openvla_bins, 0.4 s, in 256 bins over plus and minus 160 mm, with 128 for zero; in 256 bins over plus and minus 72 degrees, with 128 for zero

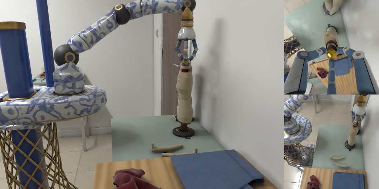R 220 -183 1154, 2 96 27, 73 17 -66, 34, tips 0 -25 146, 22 12 146, -22 13 146. Base. Camera 533, -2 -97 -26

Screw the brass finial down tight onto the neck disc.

128 128 128 127 48 105 61 128 128 128 128 128 128 128 128 128 128 128 128
